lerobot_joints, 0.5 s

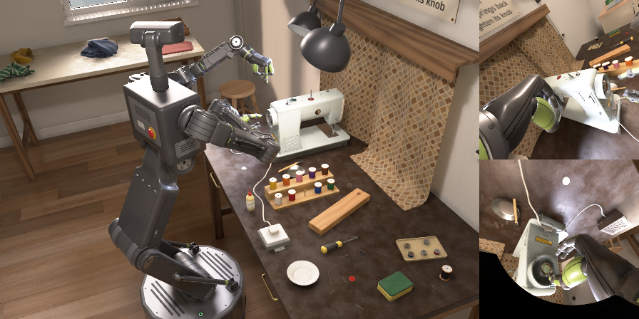R joints 52 11 -78 117 2 -110 -72, 459 -22 224, 94 -34 -8, 5 35 -93, 42, tips 15 19 124, 24 76 125, 6 75 125, -10 40 66, -21 39 59. L joints 70 24 -40 69 91 -76 -39, 602 72 341, 8 -31 -95, -31 90 -32, 0, tips 21 -44 81, 18 -46 124, 6 -43 74, -10 -40 66, -22 -38 60. Torso joints 457. Base. Camera -656 -1333 1214, 50 65 -57, 77 -64 -6
{"right_j1.pos": 51.5, "right_j2.pos": 11.2, "right_j3.pos": -78.3, "right_j4.pos": 117.3, "right_j5.pos": 2.1, "right_j6.pos": -109.7, "right_j7.pos": -71.8, "right_grip.pos": 44, "right_thumb_x.pos": 14.7, "right_thumb_y.pos": 18.6, "right_thumb_z.pos": 124.4, "right_index_x.pos": 24.0, "right_index_y.pos": 75.6, "right_index_z.pos": 125.4, "right_middle_x.pos": 5.9, "right_middle_y.pos": 75.0, "right_middle_z.pos": 125.3, "right_ring_x.pos": -9.9, "right_ring_y.pos": 40.3, "right_ring_z.pos": 66.0, "right_little_x.pos": -21.4, "right_little_y.pos": 39.0, "right_little_z.pos": 59.5, "left_j1.pos": 70.0, "left_j2.pos": 23.9, "left_j3.pos": -40.4, "left_j4.pos": 68.5, "left_j5.pos": 91.1, "left_j6.pos": -75.5, "left_j7.pos": -39.0, "left_grip.pos": 0, "left_thumb_x.pos": 21.2, "left_thumb_y.pos": -43.9, "left_thumb_z.pos": 80.5, "left_index_x.pos": 17.8, "left_index_y.pos": -46.4, "left_index_z.pos": 124.1, "left_middle_x.pos": 6.1, "left_middle_y.pos": -43.4, "left_middle_z.pos": 74.0, "left_ring_x.pos": -10.1, "left_ring_y.pos": -40.4, "left_ring_z.pos": 65.9, "left_little_x.pos": -22.3, "left_little_y.pos": -38.4, "left_little_z.pos": 60.1, "t1.pos": 456.6, "forward.pos": 0.0, "left.pos": 0.0, "turn_left.pos": 0.0}

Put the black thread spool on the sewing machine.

{"right_j1.pos": 51.4, "right_j2.pos": 11.8, "right_j3.pos": -78.2, "right_j4.pos": 118.0, "right_j5.pos": 2.1, "right_j6.pos": -109.7, "right_j7.pos": -71.7, "right_grip.pos": 44, "right_thumb_x.pos": 14.8, "right_thumb_y.pos": 18.3, "right_thumb_z.pos": 124.4, "right_index_x.pos": 24.0, "right_index_y.pos": 75.9, "right_index_z.pos": 125.5, "right_middle_x.pos": 5.8, "right_middle_y.pos": 75.2, "right_middle_z.pos": 125.4, "right_ring_x.pos": -9.9, "right_ring_y.pos": 40.3, "right_ring_z.pos": 66.0, "right_little_x.pos": -21.4, "right_little_y.pos": 39.1, "right_little_z.pos": 59.5, "left_j1.pos": 70.1, "left_j2.pos": 23.8, "left_j3.pos": -40.7, "left_j4.pos": 69.1, "left_j5.pos": 90.6, "left_j6.pos": -75.3, "left_j7.pos": -38.2, "left_grip.pos": 0, "left_thumb_x.pos": 21.2, "left_thumb_y.pos": -44.0, "left_thumb_z.pos": 80.6, "left_index_x.pos": 17.6, "left_index_y.pos": -47.5, "left_index_z.pos": 124.2, "left_middle_x.pos": 6.2, "left_middle_y.pos": -43.9, "left_middle_z.pos": 74.2, "left_ring_x.pos": -10.1, "left_ring_y.pos": -40.4, "left_ring_z.pos": 65.8, "left_little_x.pos": -22.3, "left_little_y.pos": -38.4, "left_little_z.pos": 60.0, "t1.pos": 456.6, "forward.pos": -5.2, "left.pos": -14.0, "turn_left.pos": 0.4}
